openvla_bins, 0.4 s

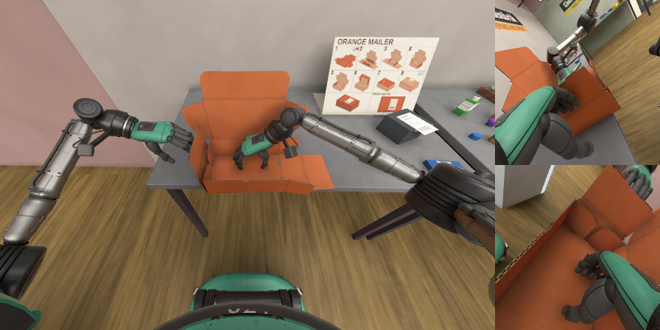R 17 4 578, 0 60 80, -100 0 0, 62, tips 15 9 124, 21 85 125, 4 88 125, -12 89 121, -27 89 109. L -199 -26 499, 38 56 74, -93 25 28, 67, tips 15 -7 125, 21 -91 126, 4 -87 125, -12 -90 122, -28 -92 108. Base. Head 0 43. Camera 1255, 0 -61 -79

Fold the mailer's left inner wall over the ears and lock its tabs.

128 128 128 128 128 128 175 128 128 128 128 128 128 128 128 128 128 128 128 128 128 128 156 113 119 128 131 126 135 128 126 128 128 135 128 128 133 128 128 133 128 128 134 128 128 128 128 128 128
